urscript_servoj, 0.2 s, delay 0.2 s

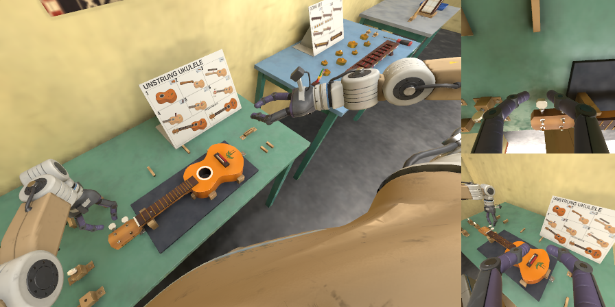R joints 6 95 -30 129 -7 4 166, 400 -294 329, 63 62 -47, 70 -71 0, 27, tips 0 -22 146, 0 21 146. L joints 40 -5 -1 44 18 -99 89, 430 238 49, -26 -8 -96, 23 -97 2, 28, tips 0 22 146, 0 -22 146. Torso joints 678. Base. Head -28 54. Camera 80 -37 686, 51 -27 -81, -47 -88 0
servoj([0.1066, 1.6610, -0.5226, 2.2445, -0.1242, 0.0624, 2.8992]) # right
rq_move(201) # right
set_thumb([0.000, -0.022, 0.146]) # right
set_index([0.000, 0.021, 0.146]) # right
servoj([0.6908, -0.0790, -0.0113, 0.7748, 0.3056, -1.7312, 1.5604]) # left
rq_move(198) # left
set_thumb([0.000, 0.022, 0.146]) # left
set_index([0.000, -0.022, 0.146]) # left
set_torso([0.678])
set_base([0.000, 0.000, 0.0000])
set_head([-0.4908, 0.9453])

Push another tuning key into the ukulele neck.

servoj([0.1060, 1.6624, -0.5238, 2.2439, -0.1222, 0.0640, 2.8990]) # right
set_index([0.000, 0.022, 0.146]) # right
servoj([0.6349, -0.0515, -0.0143, 0.8731, 0.3149, -1.7737, 1.5324]) # left
